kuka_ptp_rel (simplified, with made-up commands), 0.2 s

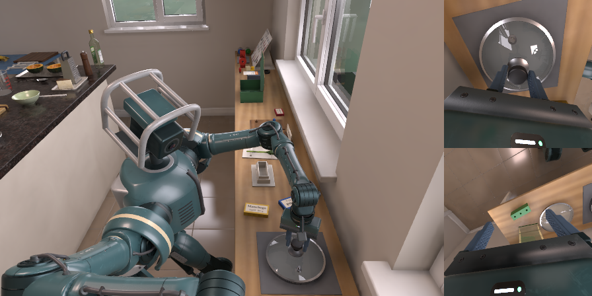R joints 8 127 3 94 128 -98 5, 339 -466 277, 0 0 -100, 0 100 0, 110. L joints 104 10 -100 82 105 -85 147, 467 -10 80, -1 1 -100, -97 22 1, 42. Torso joints 247. Base. Camera 402 -674 859, -20 82 -54, 98 22 -4

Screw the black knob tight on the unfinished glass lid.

L: PTP_REL {A1 -0.06, A2 0.48, A3 0.07, A4 0.74, A5 -0.38, A6 0.53, A7 2.97}
